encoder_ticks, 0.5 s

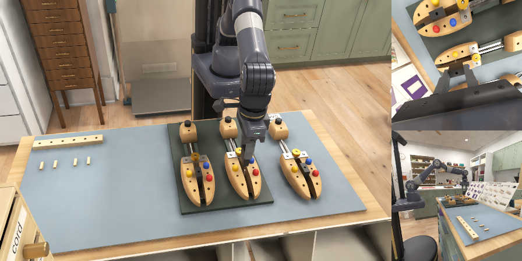R joints 19 55 45 0 81 83, 633 -198 139, -1 0 -100, -98 20 1, 35. Torso joints 541. Base. Camera 1218 -551 766, -72 25 -64, 32 95 1
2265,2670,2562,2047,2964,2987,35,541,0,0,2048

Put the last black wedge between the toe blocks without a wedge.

2258,2691,2572,2047,2932,2979,29,541,0,0,2048
